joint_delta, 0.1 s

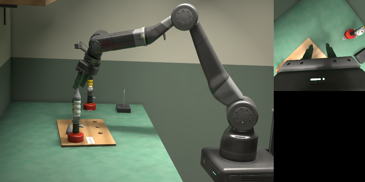R joints 19 41 61 -9 53 20, 674 -314 1038, 35 -25 -90, -58 -81 0, 44. Torso joints 424. Camera 784 1613 1444, -18 -96 -21, -98 17 5

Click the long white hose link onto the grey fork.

R479498528532468425500
